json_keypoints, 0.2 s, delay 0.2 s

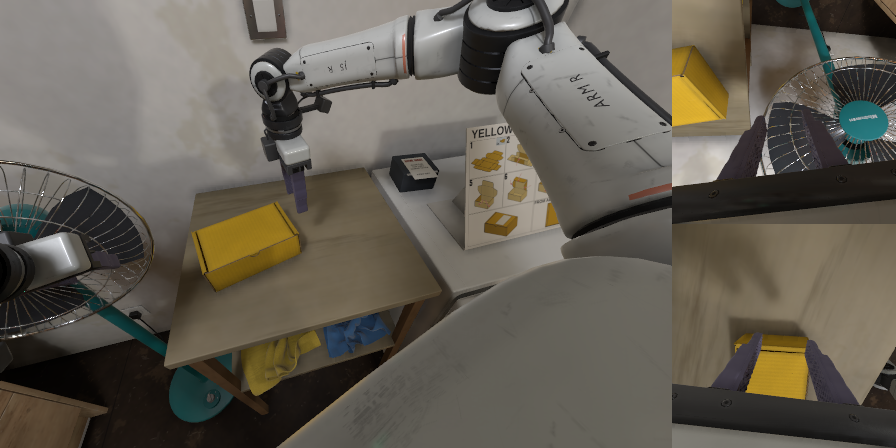R 564 -214 993, 5 -4 -100, -99 13 -6, 60. L 559 170 1017, 64 -3 -77, 5 100 0, 50. Base. Head -33 46. Camera 138 -44 1367, 58 -38 -72, -55 -84 0
{"right": {"points": [557.5, -208.7, 1113.1, 603.5, -218.7, 995.7, 524.3, -208.5, 991.1]}, "left": {"points": [482.7, 173.8, 1108.8, 561.2, 205.1, 1016.7, 557.8, 135.4, 1016.6]}, "base": [0.0, 0.0, 0.000], "head": [-0.581, 0.800]}

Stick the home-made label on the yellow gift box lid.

{"right": {"points": [545.5, -329.2, 1116.4, 602.9, -363.1, 1008.9, 529.0, -338.1, 991.3]}, "left": {"points": [482.4, 173.4, 1108.8, 560.9, 204.8, 1016.8, 557.6, 135.2, 1016.6]}, "head": [-0.582, 0.799]}
